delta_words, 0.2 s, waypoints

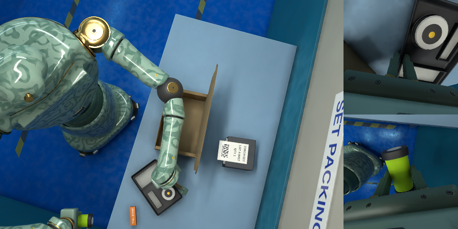R -362 1162 -184, 0 100 0, 2 0 -100, 43. L -33 1219 -14, 0 100 0, -81 0 -59, 12. Base. Camera 1241, -1 98 19, 100 1 0

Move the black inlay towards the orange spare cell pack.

R up 1 close 5 L up 30 away 2 tipaway 0 B500500500
